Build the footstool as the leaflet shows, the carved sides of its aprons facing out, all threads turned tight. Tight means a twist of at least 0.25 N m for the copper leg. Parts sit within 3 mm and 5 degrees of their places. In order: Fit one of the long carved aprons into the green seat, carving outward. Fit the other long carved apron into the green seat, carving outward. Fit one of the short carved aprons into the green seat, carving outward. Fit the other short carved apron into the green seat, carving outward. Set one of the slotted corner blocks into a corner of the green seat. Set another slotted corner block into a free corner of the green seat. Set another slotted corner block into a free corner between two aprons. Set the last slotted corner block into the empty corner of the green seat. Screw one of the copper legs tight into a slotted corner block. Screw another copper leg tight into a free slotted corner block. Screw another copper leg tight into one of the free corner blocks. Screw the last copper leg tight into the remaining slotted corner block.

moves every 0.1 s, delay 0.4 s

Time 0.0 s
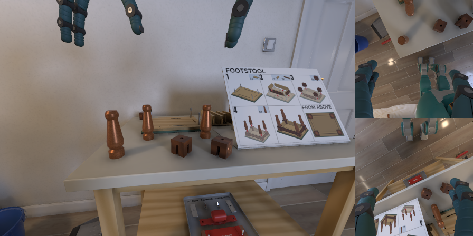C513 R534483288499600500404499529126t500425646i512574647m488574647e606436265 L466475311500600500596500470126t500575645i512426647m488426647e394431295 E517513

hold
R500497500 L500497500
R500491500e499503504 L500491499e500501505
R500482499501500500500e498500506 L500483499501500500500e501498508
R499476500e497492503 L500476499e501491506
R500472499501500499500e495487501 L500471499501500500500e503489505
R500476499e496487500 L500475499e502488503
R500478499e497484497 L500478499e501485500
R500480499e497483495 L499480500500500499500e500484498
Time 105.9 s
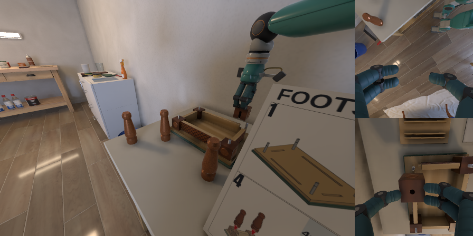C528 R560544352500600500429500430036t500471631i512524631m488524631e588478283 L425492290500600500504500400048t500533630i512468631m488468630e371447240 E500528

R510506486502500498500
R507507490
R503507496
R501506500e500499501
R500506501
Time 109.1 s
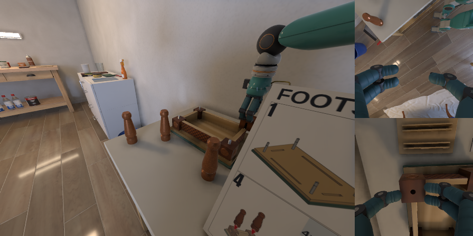C528 R564552346503600503428504431036t500471630i512525632m488525632e597481278 L425492290500600500504500400048t500533630i512468631m488468630e371447241 E500528

R500498499
hold
R500498500
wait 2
R500501499
R500502498
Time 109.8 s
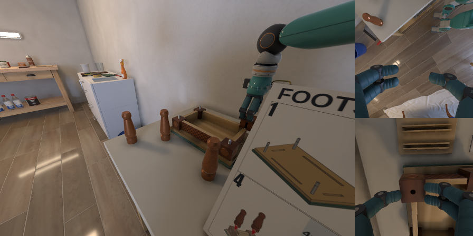C528 R564552346503600503428504431036t500471630i512525632m488525632e597481278 L425491290500600500504500400048t500533630i512468631m488468630e371447240 E500528

R500504498
R500506499
hold
hold
hold
hold
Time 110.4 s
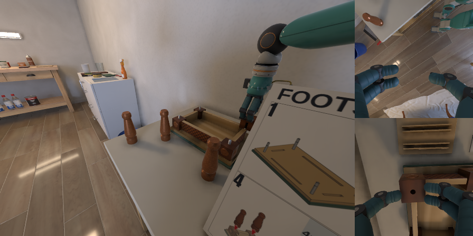C528 R565552346503600503428504431036t500471630i512525632m488525632e598481278 L425491290500600500504500400048t500533630i512468631m488468630e371447240 E500528

R500501498
R500498498
hold
hold
R500498500
hold
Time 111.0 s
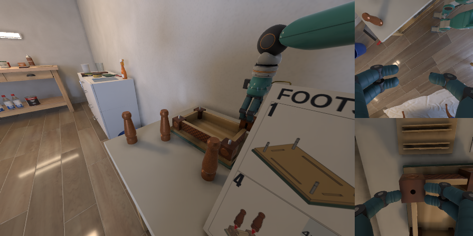C528 R565552345503600503428504431036t500471630i512525632m488525632e598481278 L425492290500600500504500400048t500533630i512468631m488468630e371447240 E500528

R500500500
R500502500
R500503499
R500504499
R500505499
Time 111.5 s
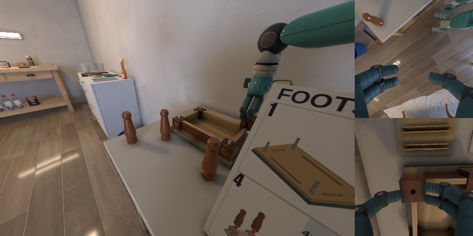C528 R565551345503600503428504431036t500471630i512525632m488525632e598481278 L425491290500600500504500400048t500533630i512468631m488468630e371447240 E500528

hold
hold
hold
hold
R500501500
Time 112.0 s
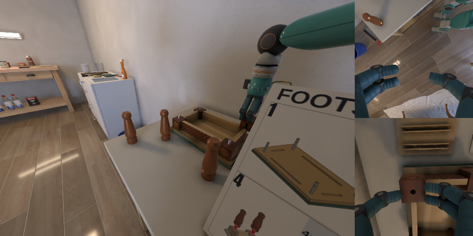C528 R565552345503600503428504431036t500471630i512525632m488525632e598481278 L425491290500600500504500400048t500533630i512468631m488468630e371447241 E500528

R500499500
R500498499
Rt500521488i500481489m500481490
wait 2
R500500499
R500502499
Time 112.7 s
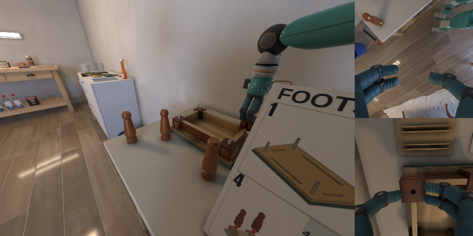C528 R565552345503600503428504431036t500471630i512525632m488525632e598481278 L425491290500600500504500400048t500533630i512468631m488468630e371447240 E500528

R501504499
R501506499
hold
hold
hold
hold
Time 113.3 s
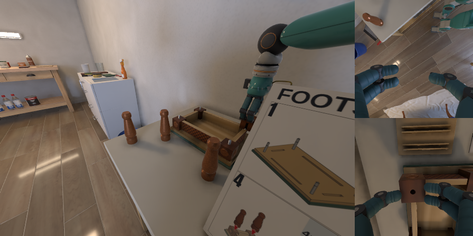C528 R565552345503600503428504431036t500471630i512524632m488524632e598481278 L425491290500600500504500400048t500533630i512468631m488468630e371447240 E500528

R500505498
R500509499
R500514499
R500516499
R500515498
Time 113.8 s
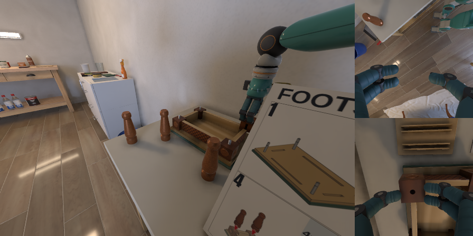C528 R565553345503600503428504431036t500471630i512524632m488524632e598482278 L425491290500600500504500400048t500533630i512468631m488468630e371447240 E500528

R500513498
R500511498
R500509498
hold
hold
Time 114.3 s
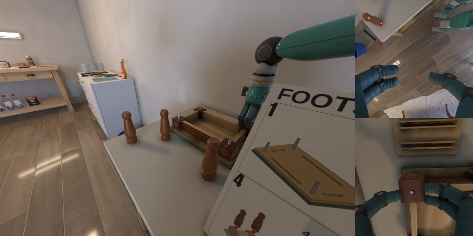C528 R565559345503600503428504431036t500470631i512524631m488524631e597485278 L425491290500600500504500400048t500533630i512468631m488468630e371447240 E500528

R501502499t500523487i500483491m500483492
hold
Rt500518492i500487494m500487495
R501500500t500506497i500495498m500495498
Rt500499501i500501500m500501500
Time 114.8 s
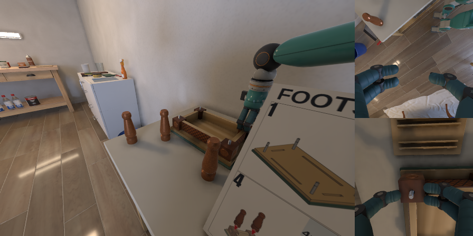C528 R564562345503600503428504431036t500470631i512523631m488524631e596486278 L425491290500600500504500400048t500533630i512468631m488468630e371447240 E500528

R501499500t500498503i500502500m500502500
Rt500498504i500504500m500504500
Rt500498502i500506500m500506500
Rt500499498i500507500m500507500
R499499500t500500496
R499490500t500500496
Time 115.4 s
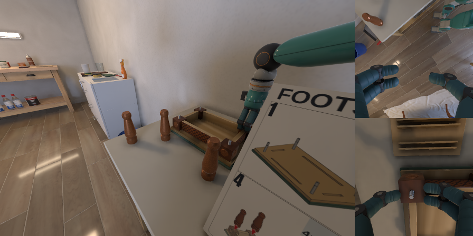C528 R565562345503600503428504431037t500469632i512524631m488524631e596486278 L425491290500600500504500400048t500533630i512468631m488468630e371447240 E500528

R500481500
R500476500
R500478499e503486501
R500486500
Rt500499500
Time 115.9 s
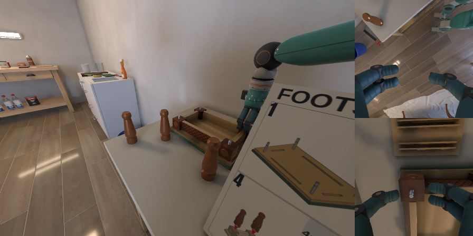C528 R565560345503600503428504431047t500468631i512532631m488532631e597485278 L425491290500600500504500400048t500533630i512468631m488468630e371447240 E500528

hold
hold
hold
Rt500496505i500505505m500505505
Rt500484513i500518513m500518513
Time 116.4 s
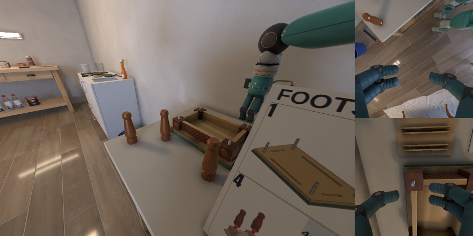C528 R565552345503600503428504431047t500467630i512532631m488532631e598481278 L425492290500600500504500400048t500533630i512468631m488468630e371447240 E500528

Rt500470516i500532515m500532515
Rt500469510i500534509m500534509
Rt500478503i500522503m500522503
Rt500487499i500510500m500510500
hold
hold
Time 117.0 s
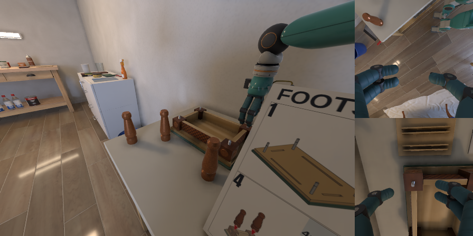C528 R565552345503600503428504431084t500450643i512551644m488551644e598481278 L425492290500600500504500400048t500533630i512468631m488468630e371447240 E500528

R492499502500502500500t500504500i500496500m500495500
R483497503500503500500t500513500i500488500m500488500
R468495503500506500500i500488500m500488500
R456492500500509501500t500510500i500489500m500489500
R448490491499511501500t500506500i500489500m500489500
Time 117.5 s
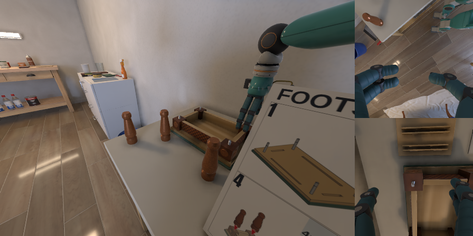C528 R565552345503600503428504431126t500425645i512574647m488574647e598481278 L425492290500600500504500400048t500533630i512468631m488468630e371447240 E500528

R447488481499511501500t500505500i500489500m500489500e483494508
R450488470500511501500t500505500i500489500m500489500
R455487463500511501500t500506500i500489500m500489500
R463487456499512501500t500507500i500489500m500489500
R471488452499512501500t500508500i500489500m500489500
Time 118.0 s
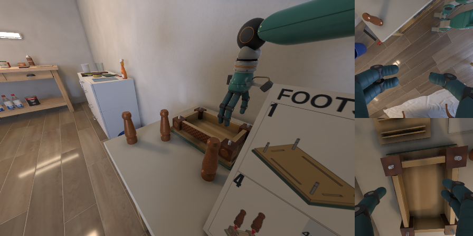C528 R546548344502600502419503441099t500441646i512557647m488557647e589480282 L425492290499600500504500400048t500533630i512468631m488468630e371447240 E500528

R482489449499511501500t500509500i500490500m500495500
R491491451498510501500t500509500i500495500m500495500
R498495463498508501500t500509500i500497500m500496500
R501498477499505500500t500509500
R501499489t500506499i500493499m500493499
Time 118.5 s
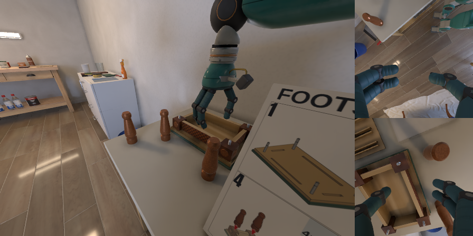C528 R524541323501600501409501459073t500450646i512540647m488540647e588478283 L425491290500600500504500400048t500533630i512468631m488468630e371447240 E500528

Rt500502500i500499500m500499500
Rt500502500
Rt500501500i500502500m500502500
hold
R499505501
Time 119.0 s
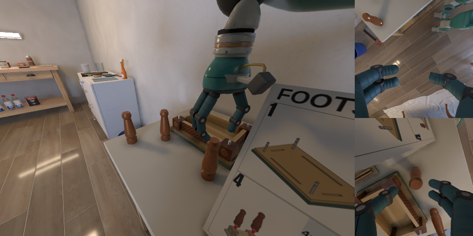C528 R522538306500600500405500470053t500463646i512533647m488534647e593478281 L425491290500600500504500400048t500533630i512468631m488468630e371447240 E500528

R498511502500499501500e498502501
R498515502
R499516502
R500515500
R500513500
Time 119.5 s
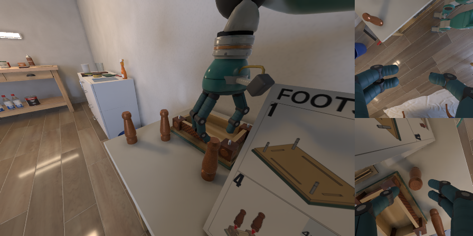C528 R522540306500600500405500470052t500465646i512534647m488534647e593478281 L425491290500600500504500400048t500533630i512468631m488468630e371447240 E500528

R500507500
hold
hold
Rt500504500i500496500m500496500
Rt500505500i500495500m500495500
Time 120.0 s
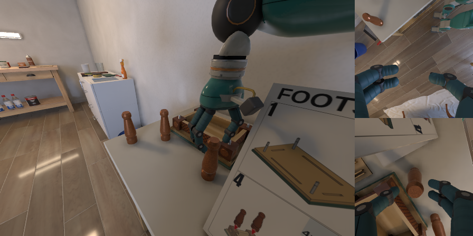C528 R521547307499600500405499469052t500465646i512534647m488534647e592482281 L425491290500600500504500400048t500533630i512468631m488468630e371447240 E500528

Rt500505500i500495500m500495500
Rt500505500i500495500m500495500
Rt500505500i500495500m500495500
Rt500505500i500495500m500495500
Rt500505500i500495500m500495500
Rt500505500i500495500m500495500
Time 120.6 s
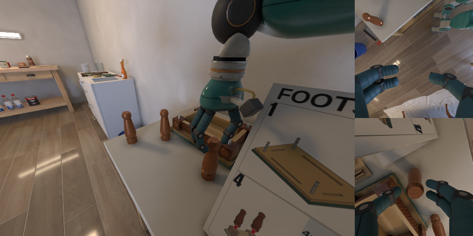C528 R521547307499600500405499469042t500470646i512529647m488529647e592482281 L425491290500600500504500400048t500533630i512468631m488468630e371447240 E500528

Rt500505500i500495500m500495500
Rt500505500i500495500m500495500
Rt500500499i500500499m500495500
Rt500506498i500495498m500496499
Rt500519492i500485495m500487495
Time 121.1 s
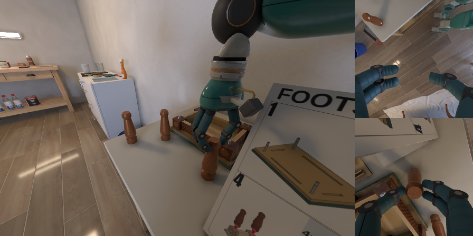C528 R521547307499600500405499469028t500477646i512522647m488522647e592482281 L425491290500600500504500400048t500533630i512468631m488468630e371447240 E500528

Rt500526489i500481493m500483493
Rt500524490
hold
Rt500522490i500481493
hold
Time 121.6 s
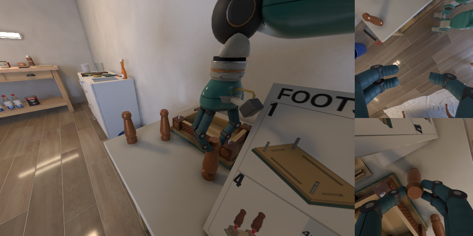C528 R521547307499600500405499469023t500480645i512520646m488518646e592482281 L425491290500600500504500400048t500533630i512468631m488468630e371447240 E500528

hold
R500493501500501500500
R501485502500503500500
R506471506500509500500
R510460511500516500500t500523490i500480493m500482493
R515454517500523500500t500526487i500477491m500480491
R518456520500526500500t500529485i500475490m500478490
R521467523500524500500t500530484i500474489m500477489
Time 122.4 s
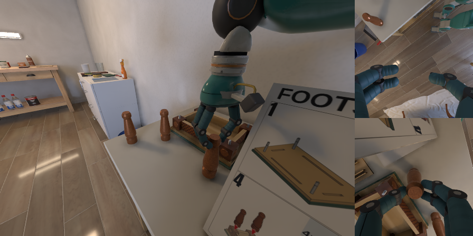C528 R521544307499600500404499471022t500480645i512521646m488518646e592480281 L425491290500600500504500400048t500533630i512468631m488468630e371447240 E500528

R523483524500521500500m500477490
R526496528500521500500
R527505529500521500500
R521507523500516500500
R514505515500510499500
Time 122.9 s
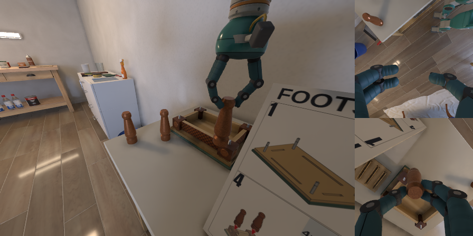C528 R530523317499600500400499510021t500481645i512520646m488518646e596470280 L425491290500600500504500400048t500533630i512468631m488468630e371447240 E500528

R506502508
R502501502501501500500
R500500500501500500500
hold
R499500499
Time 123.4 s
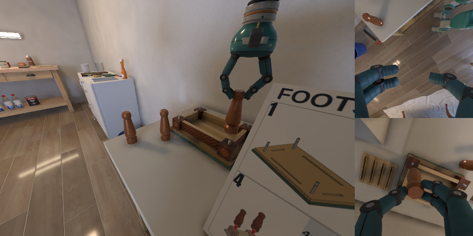C528 R541524329499600499409500540021t500481645i512520646m488518646e598470279 L425491290499600500504500400048t500533630i512468631m488468630e371447240 E500528

R498501495
R497503490500500501500e505498497
R496504486
R496503485500500502500
R496504485
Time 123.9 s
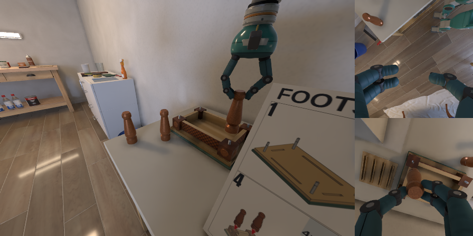C528 R542524330500600500409500541021t500481645i512520646m488518646e598470279 L425491290500600500504500400048t500533630i512468631m488468630e371447240 E500528

R497503488
R498501494
R499500498
hold
hold
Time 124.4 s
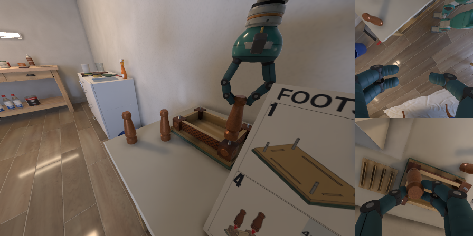C528 R540526323497600500409498541021t500481645i512521646m488518646e601471277 L425492290500600500504500400048t500533630i512468631m488468630e371447240 E500528

R500503500
R500506500
R500507500
R500506500
hold
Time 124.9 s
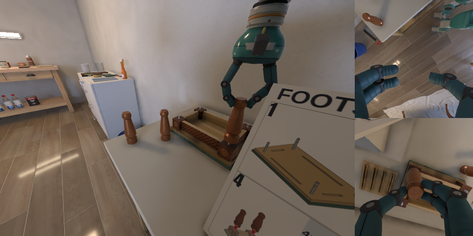C528 R539527321497600500409497541021t500481645i512520646m488518646e602471277 L425491290500600500504500400048t500533630i512468631m488468630e371447240 E500528

hold
hold
R500501500
R500503500
R500504500
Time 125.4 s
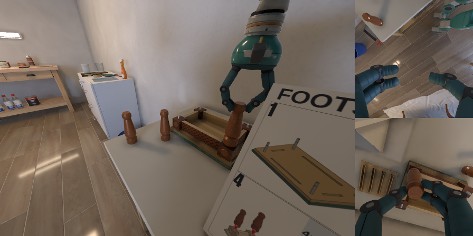C528 R539530321497600500409498541021t500481645i512521646m488518646e602473277 L425491290500600500504500400048t500533630i512468631m488468630e371447240 E500528

R500504500
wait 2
R500504499499512500500
R500504499499525500500
R500504499499538500500
R500503499499548500500
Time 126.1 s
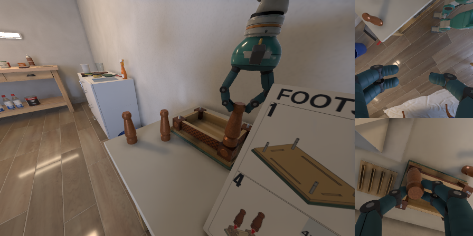C528 R539530321497600500409497541021t500481644i512521646m488518646e602473277 L425492290500600500504500400048t500533630i512468631m488468630e371447241 E500528

R499503498498554500500e501501500
R499503498498555500500
R499503499498555500500
R499502499498555500500
R499502499498555500500
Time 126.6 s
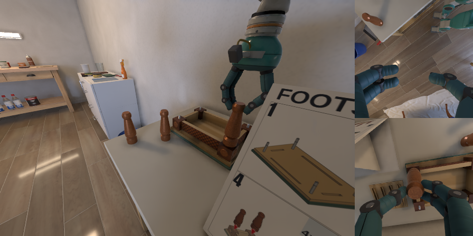C528 R539530321497600500449498586021t500481644i512520646m488518646e602474276 L425492290500600500504500400048t500533630i512468631m488468630e371447241 E500528

R498502499498555500500e499500500
R498502499498555500500
R498502500498555500500
R498501500498555500500
R498501500498555501500
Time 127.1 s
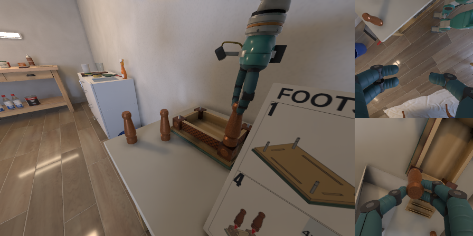C528 R539530320497600500545501589021t500481645i512520646m488518646e602474276 L425491290500600500504500400048t500533630i512468631m488468630e371447241 E500528

R499501500498554501500e500500500
R499501501499550501500
R499501500499532501500
hold
hold
